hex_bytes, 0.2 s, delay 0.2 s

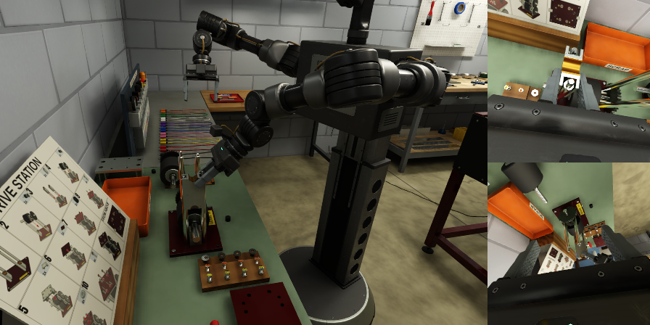R -148 271 1105, 1 88 -47, 100 0 3, 100. L -106 405 722, -72 67 -18, -24 0 97, 26. Camera 1394, 2 43 90, 100 -4 0

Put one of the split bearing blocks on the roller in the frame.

80080080080080080018471F7FC8C9800800800E03
